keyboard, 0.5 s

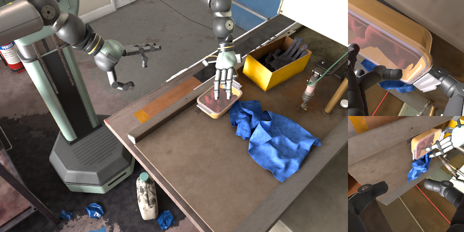R -111 585 621, 70 71 -2, 59 -57 58, 53, tips 0 -36 132, 23 103 129, 0 35 134, -23 103 129. L 210 748 711, 15 78 -60, 52 45 72, 22, tips 0 27 127, 23 -78 145, 0 -13 122, -23 -78 145. Camera 789, 0 78 62, 100 0 0

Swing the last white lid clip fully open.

L> w1 x21 thumb 0 -7 0 middle 0 6 2
